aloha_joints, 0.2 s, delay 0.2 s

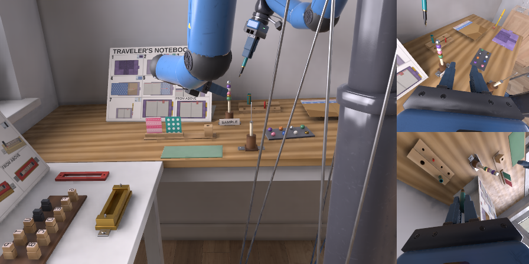R joints 14 25 81 24 -104 -31, 589 -252 231, 10 38 -92, -41 86 30, 13. L joints -7 7 76 62 -83 84, 455 -27 162, -5 -88 -48, -100 7 -2, 36. Torso joints 817. Base. Camera -484 621 495, 79 -47 -39, -53 -85 -5
[-0.123, 0.115, 1.334, 1.079, -1.452, 1.471, 0.38, 0.242, 0.428, 1.417, 0.413, -1.811, -0.544, 0.14, 0.817, 0.000, 0.000, 0.000]

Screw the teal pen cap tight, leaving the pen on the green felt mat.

[-0.098, 0.078, 1.333, 1.112, -1.450, 1.439, 0.38, 0.184, 0.472, 1.322, 0.217, -1.776, -1.303, 0.00, 0.817, 0.000, 0.000, 0.000]
